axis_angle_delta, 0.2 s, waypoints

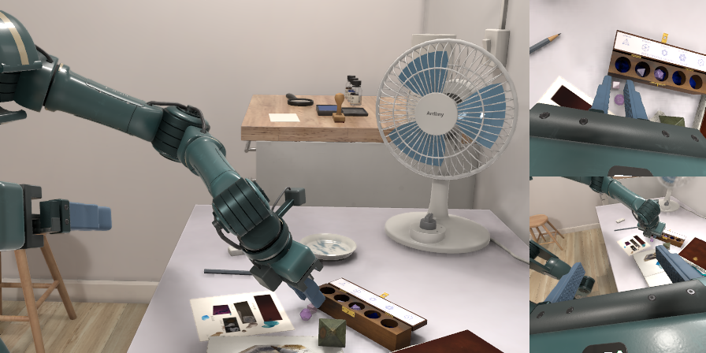R 471 -30 256, -26 90 -36, 92 34 19, 110. L 545 372 32, 22 57 -80, 94 -35 1, 21. Camera 898 -339 442, -50 82 -27, 85 52 1

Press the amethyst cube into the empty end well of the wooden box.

right position: 0.0 0.0 -0.1
left position: 0.0 0.2 -1.1; rotation: 0.99 -0.13 0.10 0.4
